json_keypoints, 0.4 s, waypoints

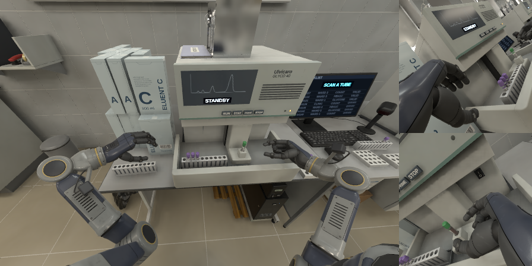R 487 -302 180, 34 90 -27, 94 -35 1, 23, tips 15 20 124, 15 73 125, 6 44 74, -10 40 66, -21 39 60. L 483 157 205, 41 -59 -70, -39 57 -72, 49, tips 15 -15 124, 21 -79 125, 4 -79 125, -12 -79 122, -28 -81 109. Camera 118 -6 574, 78 -5 -63, -7 -100 0
{"right": {"points": [446.4, -410.5, 212.6, 466.5, -294.9, 179.4, 507.1, -309.9, 179.9], "thumb": [15.2, 20.3, 124.5], "index": [15.0, 73.4, 125.1], "middle": [6.2, 43.7, 74.5], "ring": [-9.8, 40.3, 66.2], "little": [-21.2, 38.8, 59.6]}, "left": {"points": [433.8, 227.7, 288.5, 469.1, 176.4, 180.3, 496.2, 136.8, 229.9], "thumb": [15.0, -14.8, 124.3], "index": [21.5, -78.6, 125.3], "middle": [4.2, -79.0, 125.0], "ring": [-12.3, -79.2, 121.7], "little": [-27.6, -81.4, 109.1]}}

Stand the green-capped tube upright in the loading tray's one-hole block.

{"right": {"points": [440.0, -417.0, 216.8, 459.2, -301.1, 183.7, 500.8, -316.4, 184.1], "thumb": [14.8, 19.5, 124.4], "index": [14.9, 74.3, 125.1], "middle": [6.4, 43.7, 74.1], "ring": [-9.8, 40.4, 66.2], "little": [-21.4, 39.2, 59.1]}, "left": {"points": [434.1, 227.9, 288.3, 469.4, 176.6, 180.2, 496.5, 137.1, 229.6], "thumb": [15.1, -14.8, 124.3], "index": [21.4, -78.8, 125.4], "middle": [4.3, -78.3, 125.0], "ring": [-12.3, -79.0, 121.8], "little": [-27.6, -81.6, 109.1]}}
